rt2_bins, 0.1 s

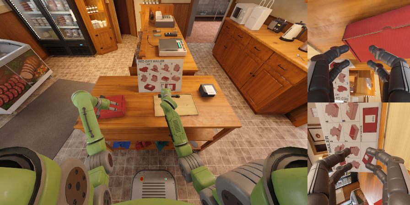R 673 -80 1047, 91 0 -41, -41 0 -91, 30, tips 18 -23 147, 18 23 147, -18 22 146, -18 -23 146. L 542 300 1011, 47 -16 -87, 23 97 -6, 40, tips 19 28 147, 18 -28 147, -18 -28 147, -18 27 147. Base. Head 0 52. Camera 109 1 1604, 62 0 -79, 0 -100 0

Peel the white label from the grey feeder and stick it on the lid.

0 128 128 128 128 127 128 195 128 128 128 128 128 128 128 128 128 128 128 128 128 128 128 128 128 128 175 128 128 128 128 128 128 128 128 128 128 128 128 128 103 128 128 128
